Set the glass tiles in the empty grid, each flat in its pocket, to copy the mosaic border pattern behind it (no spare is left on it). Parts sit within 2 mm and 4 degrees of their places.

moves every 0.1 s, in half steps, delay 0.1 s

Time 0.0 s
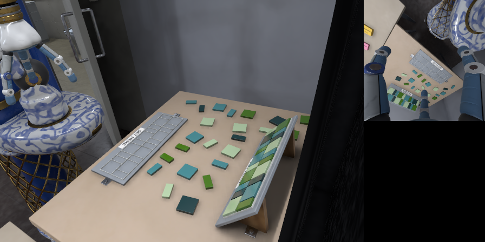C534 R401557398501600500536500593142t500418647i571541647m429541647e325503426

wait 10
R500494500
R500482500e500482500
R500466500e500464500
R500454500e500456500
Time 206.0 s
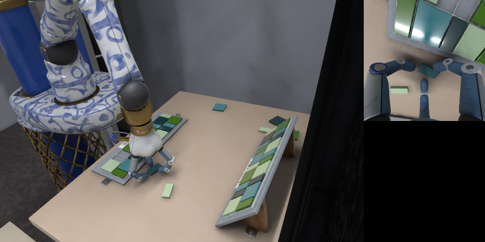C534 R462628386501600500568499574039t500472632i524514633m476514632e436495418

Rt500511500i490494500m510494500
Rt500510500i490494500m510494500
Rt500509500i495497500m504498500
Rt500496499i498499498m502500498
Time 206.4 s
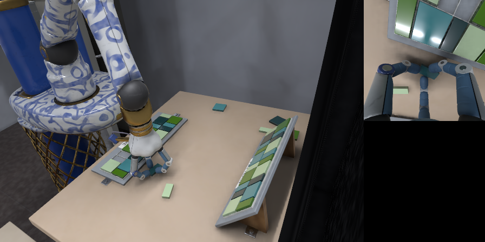C534 R461628386501600500568499574020t500483633i517509634m483509634e436495417

R500502500t500497498i495498495m505498495
Rt500498498i493497495m507497495
hold
hold
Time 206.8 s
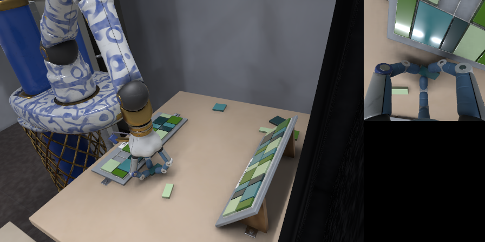C534 R461628386501600500568499574021t500482631i517507633m483508632e436495417

Ri493499496
hold
hold
R499492502500504500500
R495480504500508500500
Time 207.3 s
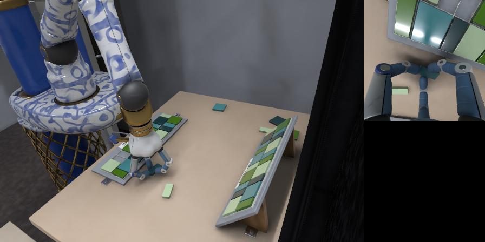C534 R461628386501600500568499574020t500482631i517506632m483507632e436495417

R485472511502522501500
R474472521502538504500
R462476530501556506500
R454480539501572506500
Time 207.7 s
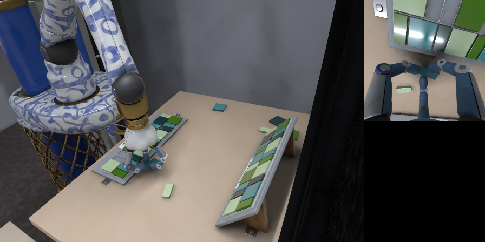C534 R458624388500600501579499562020t500482631i517506632m483507632e434491421

R446486543501582506500
R442490545502586508500
R445496545502584508500
R450500541499578509500
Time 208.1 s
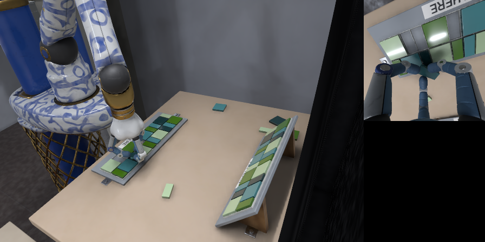C534 R447620397497600503600503508020t500482631i517506632m483507632e432486429

R456504535499566509500
R465506529500554507500
R475506519499538504500
R484508513501524503500
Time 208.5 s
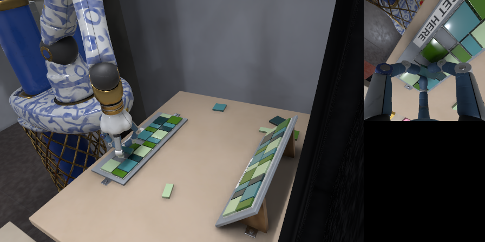C534 R438621405494600505591507459020t500482631i517506632m483507632e433484434

R491506506501512503500
R496504502
R499502502500502500500
R500502500
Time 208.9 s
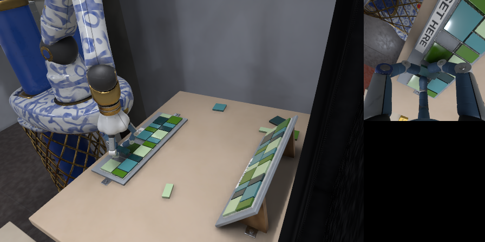C534 R435622407493600506585509448020t500482631i517506632m483507632e433485434

hold
hold
hold
R500502500502502504500e516508509
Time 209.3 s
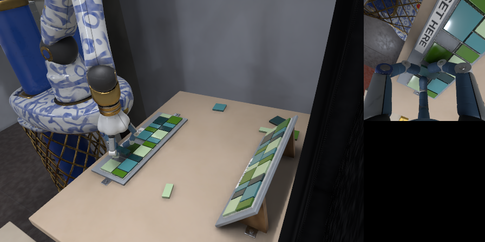C534 R435623407493600506585509448020t500482631i517506632m483507632e433485433

R503504499503504507500
R504508501503504507500
R501512498501502506500
R498510499501502503500
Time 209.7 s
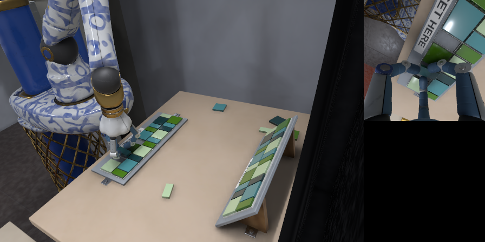C534 R436624407489599508583513446020t500482631i517506632m483507632e437487434

R500506500
R500502500
hold
hold
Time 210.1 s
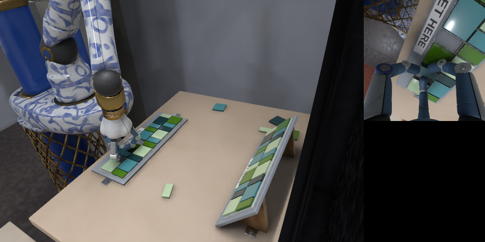C534 R436625407489599508583514445020t500482631i517506632m483507632e439488434

hold
R502500501
hold
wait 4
Rt500499500i494500497m506499497
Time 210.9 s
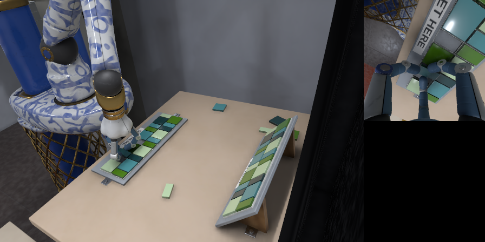C534 R436625407489599508583514445020t500482631i517506632m483507632e439488434

Rt500497501i498502499m502501499
Rt500495502i503505500m498504500
Rt500495501i504505500m496505500
Rt500497501i504505501
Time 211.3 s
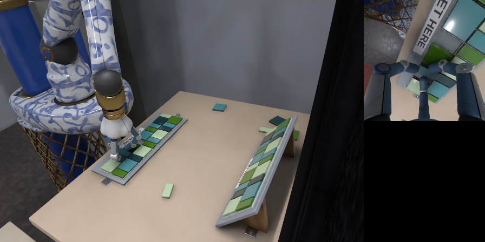C534 R436625407489599508583514445025t500478632i517509632m482509632e439488434

Ri503502500
Ri501501500
hold
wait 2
R503490495500504500500t500497500i503501500m498501500
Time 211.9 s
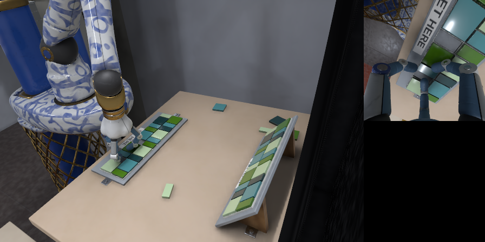C534 R436625407489599508583514445032t500476633i521512633m479512632e439488434

R510478490498510499500
R523474477496522499500
R541476462494536498500
R561478440491554499500
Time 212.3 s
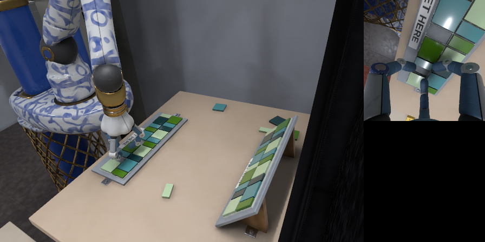C534 R439621403490599507576512436037t500474633i523513633m477513632e438487436

R574484427489566498500
R586490418489576495500
R588498415489582495500
R584504417490578493500
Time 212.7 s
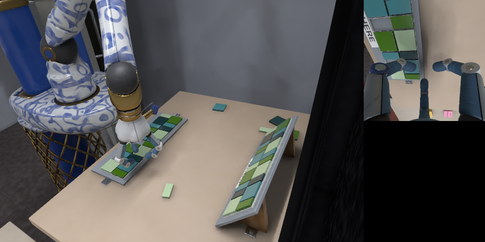C534 R456618388495600505534506406037t500473633i524513633m477513632e445492437

R577512427491570492500e547558484
R561516440493558493500
R547520452495544494500
R530522470496528495500
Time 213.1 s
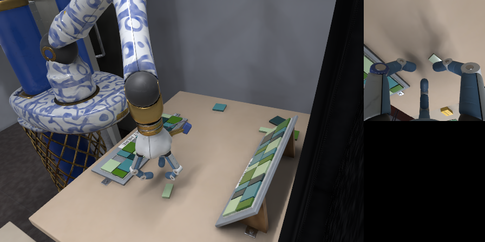C534 R471620373500600501487501401037t500473633i524513633m477513632e456505434

R515520486498514496500
R506512495498506499500
R502506497
hold
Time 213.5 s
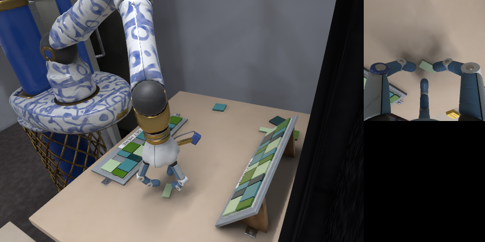C534 R474623370501600500477501403037t500473633i524513633m477513632e458510432

hold
hold
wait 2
R499510502
R499518502
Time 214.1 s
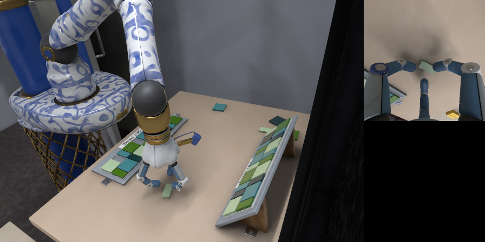C534 R474623370502600500477501403037t500473633i524513633m477513632e458510432

R498522499
R498520499
R500512500
hold
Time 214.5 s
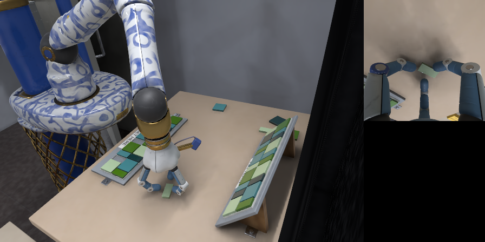C534 R474628370502600500477501403037t500473633i524513633m477513632e459512430

R500500500
hold
Rt500504500i497499500m502499500
Rt500510500i493496500m507496500
Rt500513500i489494500m510494500
Rt500510500i489494500m510494500
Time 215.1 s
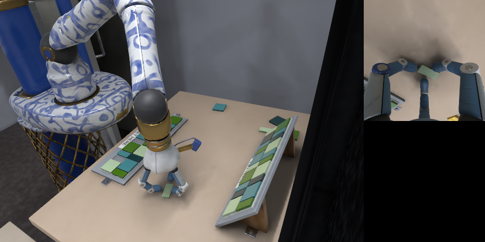C534 R474628370502600500477501403031t500478633i521512633m479512633e459513430

Rt500499499i498499499m502499499
Rt500499497i495498495m505498495
R500502500t500500497i494498494m506498494
Ri494498496m506498496
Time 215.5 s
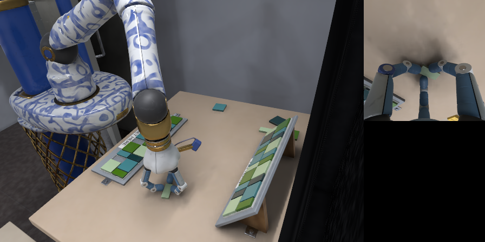C534 R474628370502600500477501403020t500483632i517508633m483508633e459512430

hold
hold
hold
R497490505500496500500
R493478514500490500500
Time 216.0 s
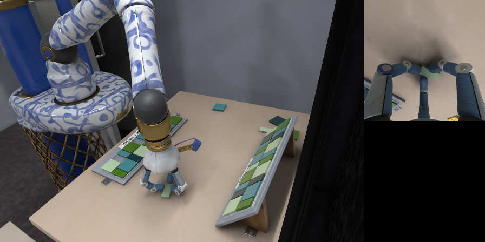C534 R474628370502600500477501403020t500484631i517508632m483508632e459513430

R482472534502478501500
R468474553502462504500
R455476579502446504500
R445480598505432503500
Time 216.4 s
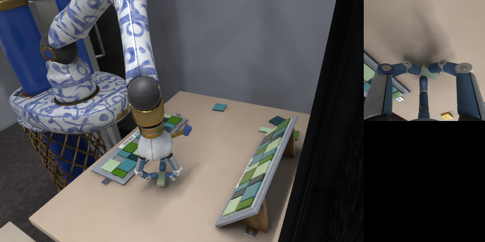C534 R469623379500600501499501400020t500484631i517508632m483508632e456505434

R438486611507424505500
R436492614508420506500
R437496612508422506500
R440500604508428503500e460464526
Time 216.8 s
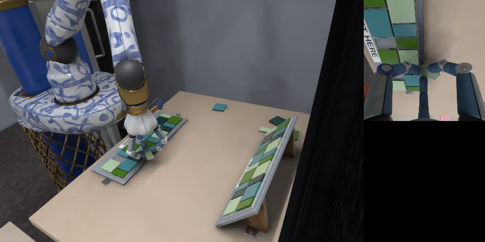C534 R456620402497600503552504415020t500484631i517508632m483508632e445491441

R450504587508440503500e470474518
R461506568508454503500
R473508547505468503500
R483508527503482502500
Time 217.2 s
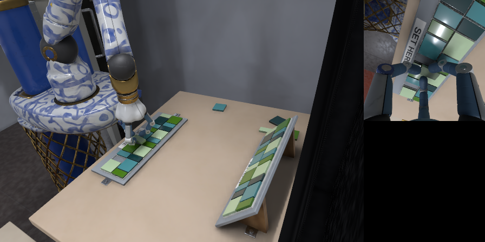C534 R446621419494600505581508442020t500484631i517508632m483508632e437484445

R493506514502492501500
R498504506
hold
hold
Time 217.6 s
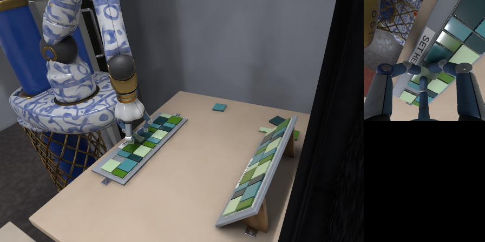C534 R445623422493600505585509447020t500484631i517508632m483508632e437484445

hold
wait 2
R500502500503498502500
R500506500505496506500
R500510500505496506500
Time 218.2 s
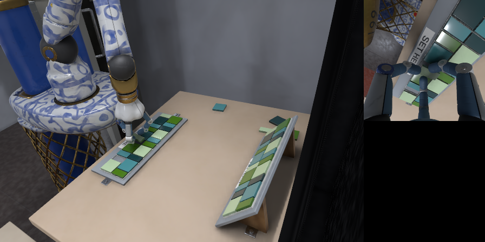C534 R445623422492600506585510448020t500484631i517508632m483508632e438484445

R500512500
R500510500502500501500
R500506500
hold
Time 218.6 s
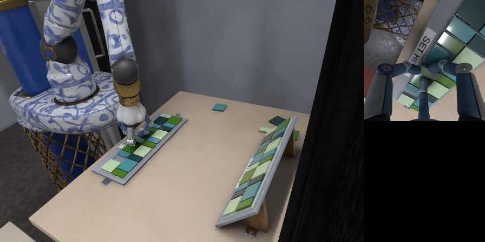C534 R445625422489599509585514450020t500484631i517508632m483508632e441487443

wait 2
Ri497499499m503499499
Rt500501500i499500500m501500500
Rt500499500i501501500m499501500
Rt500498500i502501500m498501500
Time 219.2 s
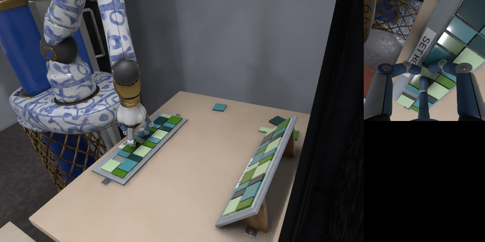C534 R445625422489599509585514450019t500484631i517508633m483508632e441487443

Rt500496500i503501500m497501500
Rt500494501i504503500m497503500
Ri502503500
Rt500496501
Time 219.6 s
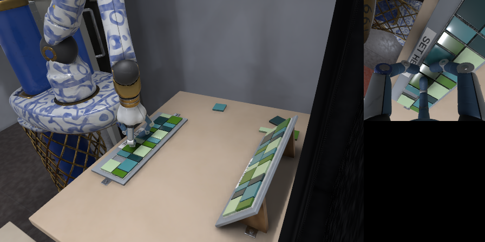C534 R445625422489599509585514450026t500480631i520509633m481509632e441487443

Rt500498501
Rm500501500
hold
hold
R506492502500498500500t500495500i505503500m495503500
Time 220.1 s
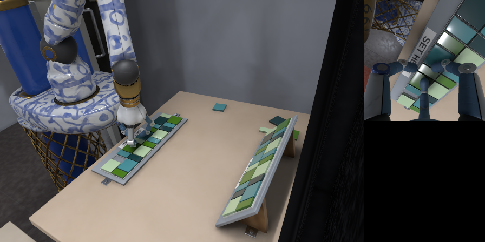C534 R445625422489599509585514450031t500476632i520512633m480512632e441487443

R517482504t500490502i509506503m490506503
R535478509501496498500t500488507i513508509m486508510
R555480516499494497500t500485513i512507512m485509514
R578482525499492497500t500484511i513507509m486508510
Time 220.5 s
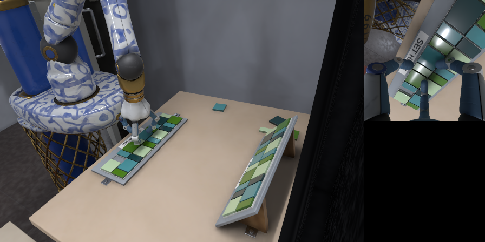C534 R450622424490599509587514452056t500465637i531518639m468518639e440486446

R595482531499490497500t500482506i516509505m485509504
R606484539501488496500t500483502i517510502m485509501
R612486546501486496500t500482500i518510501m484509500
R615490548501486496500t500482500i517510500m484509500e530524540
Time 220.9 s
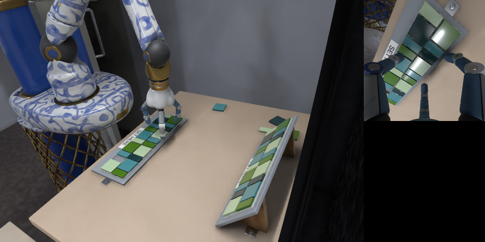C534 R471618432491599508590512459099t500443647i550529647m450529647e443487455

R616494546500486493500t500479500i516509500m484509500e533530537
R619494543500486493500t500484500i513508500m487508500
R618496537499486494500t500492500
R619498531499488494500t500497499
